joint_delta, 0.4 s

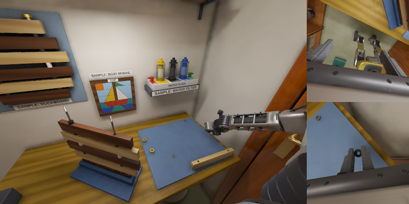R joints 92 93 -130 87 46 -27 71, 368 -648 76, 46 -39 -80, -65 -76 0, 17. L joints 127 55 -89 113 -56 109 -116, 330 219 446, 0 0 -100, 0 -100 0, 110. Torso joints 480. Base. Head -32 29. Camera 117 -48 581, 74 -47 -48, -53 -85 0

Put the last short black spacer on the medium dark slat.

R418573725666539354406483 L500499501499500501500500 T499 B500500500
